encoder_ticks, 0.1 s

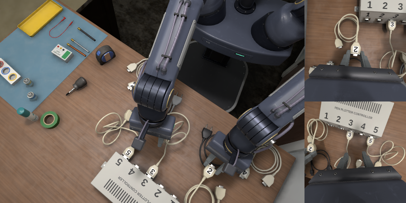R joints -27 54 -33 61 12 56 -7, 663 -107 134, 27 10 -96, 17 -98 -6, 43. L joints -12 49 1 78 -35 36 20, 648 94 84, 41 -7 -91, -23 -97 -3, 30. Torso joints 448. Camera 762 -58 771, -31 -15 -94, -43 90 0
1739,2667,1678,2742,2183,2682,1964,43,1914,2606,2063,2935,1645,2461,2277,30,448

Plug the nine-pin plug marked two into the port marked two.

1739,2668,1678,2742,2183,2681,1964,43,1930,2545,2129,2900,1669,2577,2138,21,448
